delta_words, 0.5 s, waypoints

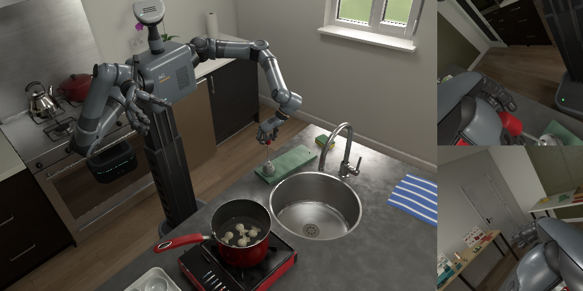R -243 515 823, 83 37 -40, -42 -5 -91, 96, tips 17 -13 122, 29 106 123, 6 107 125, -18 107 121. L 129 958 1217, 0 100 1, 97 0 24, 36, tips 17 -21 124, 26 -74 125, 6 -73 125, -13 -40 67. Base. Camera 2100, -7 62 78, 99 11 0

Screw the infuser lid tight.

R left 1t500500500 L left 2 ccw 53 tipright 1 open 1t500500500i500500500m500500500r500500500 B500500500
